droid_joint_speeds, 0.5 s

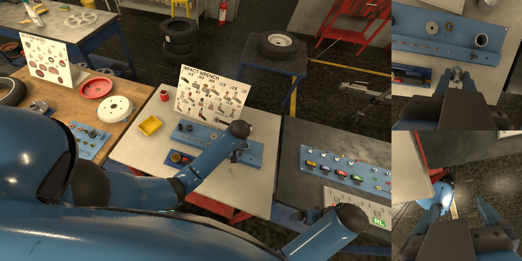R joints 36 -12 124 0 -112 -36, 292 -365 961, 0 0 -100, 0 -100 0, 94. L joints -31 16 99 -6 -105 28, 495 -6 1004, 20 -1 -98, -2 -100 1, 32. Torso joints 794. Base. Camera 91 36 1708, 52 18 -83, 34 -94 1

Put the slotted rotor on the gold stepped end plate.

[0.00, 0.00, 0.00, 0.00, 0.00, 0.00, 0.00, 0.49, -0.48, 0.56, 0.09, -0.04, -0.46, 1.00, 0.000, 0.000, 0.000, 0.000]
